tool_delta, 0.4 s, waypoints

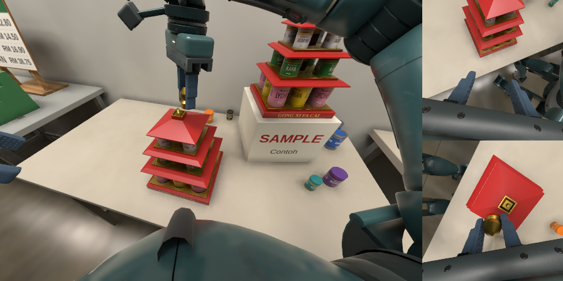R -54 153 291, -11 99 -7, -49 1 87, 29. L -271 143 119, 38 87 32, 64 0 -77, 60. Base. Head -10 44. Camera 1199, 0 69 72, 100 0 0

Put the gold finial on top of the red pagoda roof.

R514533511499500500489 L500500500500500500500 B500500500
